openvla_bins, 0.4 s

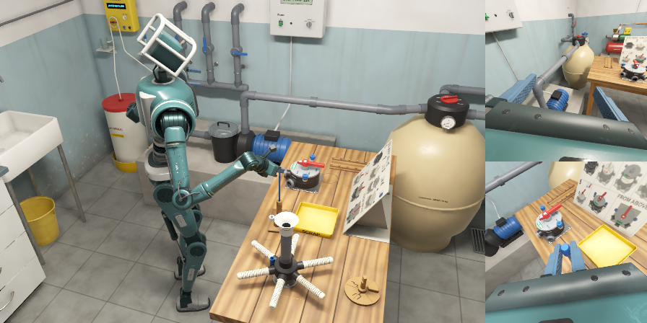R 159 34 1784, 64 16 75, 65 41 -64, 16. L -255 -484 2408, 98 9 15, 3 77 -64, 110. Base. Camera 2058, -4 -83 -55

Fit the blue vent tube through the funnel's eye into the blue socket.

127 113 118 128 128 128 32 128 128 128 128 128 128 255 128 128 128
